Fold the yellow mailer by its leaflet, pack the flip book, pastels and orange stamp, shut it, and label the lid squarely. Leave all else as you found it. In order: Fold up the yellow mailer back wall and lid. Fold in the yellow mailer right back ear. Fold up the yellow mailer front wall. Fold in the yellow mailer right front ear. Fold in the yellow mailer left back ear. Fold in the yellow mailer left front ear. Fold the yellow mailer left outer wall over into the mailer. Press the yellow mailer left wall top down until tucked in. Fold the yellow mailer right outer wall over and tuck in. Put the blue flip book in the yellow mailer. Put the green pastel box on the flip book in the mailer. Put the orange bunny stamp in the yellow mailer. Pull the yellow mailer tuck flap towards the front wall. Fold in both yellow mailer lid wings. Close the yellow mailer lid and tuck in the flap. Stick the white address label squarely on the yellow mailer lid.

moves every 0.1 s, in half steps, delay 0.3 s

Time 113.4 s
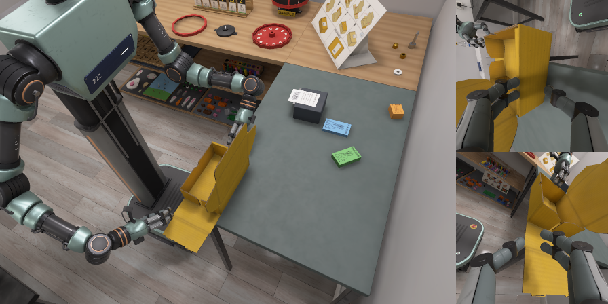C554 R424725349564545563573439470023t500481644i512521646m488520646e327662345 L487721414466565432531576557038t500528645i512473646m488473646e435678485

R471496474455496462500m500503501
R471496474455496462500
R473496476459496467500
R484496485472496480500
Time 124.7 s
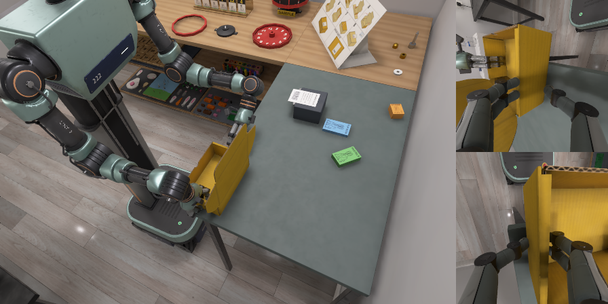C554 R455730359513597521546475586013t500489641i512519644m488519645e376681379 L487721414466565432531576557038t500528645i512472647m488473646e435678485

R500506500501498503500
R497504498512498496500t500515494i500485496m500483495 Li500518496m500513498
R496504495521500490500
R496504495525500487500
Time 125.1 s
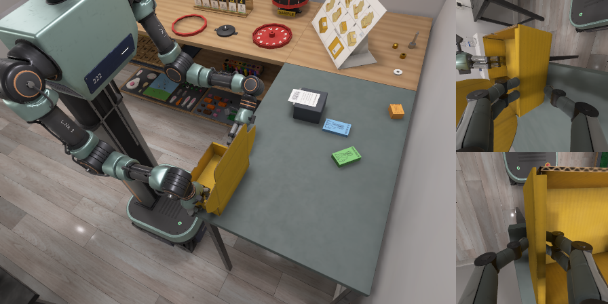C554 R455730360510598518547479586013t500488642i512518644m488518645e378681381 L487721414466565432531576557038t500528645i512473646m488473646e435679485

R496502495525498487500
R497500498525498487500
R497500498525500487500t500515493i500483494m500482493
R497498498526500486500 Lm500513497
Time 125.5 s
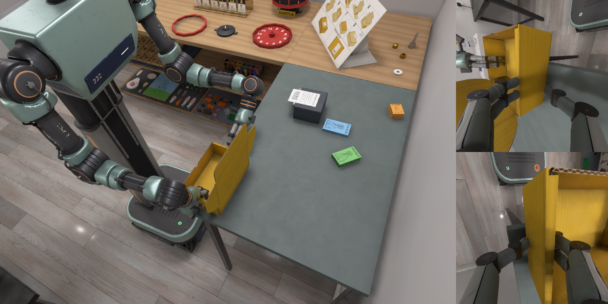C554 R455730359517593532544464582010t500490642i512517645m488517646e374681374 L487721414466565432531576557038t500528645i512473647m488473647e435679485

R498498499519500489500
R500498500510500495500
R502498501497500501500
R502500504485500509500
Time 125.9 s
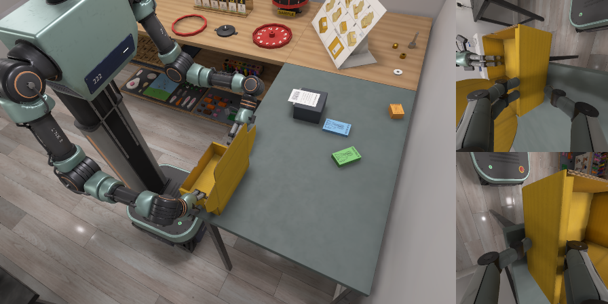C554 R455730359525584547540446574005t500492641i512515645m488514645e368680365 L487721414465565432531576557038t500528645i512473646m488473647e435679485

R503502507477500514500
R505504508474500514500
R503506507478500512500
R503508507482500510500
